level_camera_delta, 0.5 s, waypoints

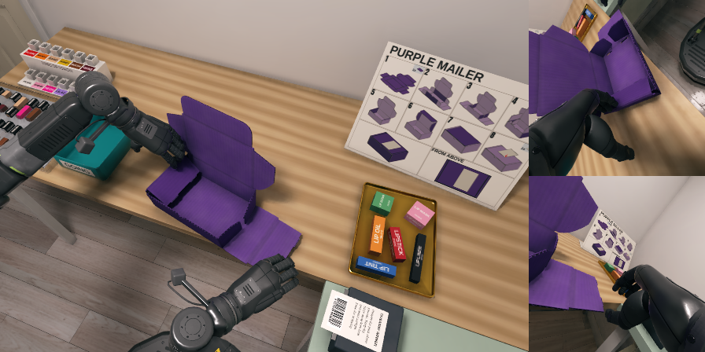R 35 701 229, 45 81 37, 65 -59 48, 36, tips 15 22 124, 21 72 126, 4 73 125, -12 73 122, -27 75 109. L -259 661 510, -18 95 27, -93 -25 26, 82, tips 15 4 124, 21 -96 126, 4 -90 123, -12 -98 122, -28 -98 105. Base. Camera 754, 1 83 56, 100 -2 0

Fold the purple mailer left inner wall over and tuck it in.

R504548505508531481501t500500500i500500500m500500500r500499500l500500500 L496516499500500506508t500499501i498518501m503469498r500500500
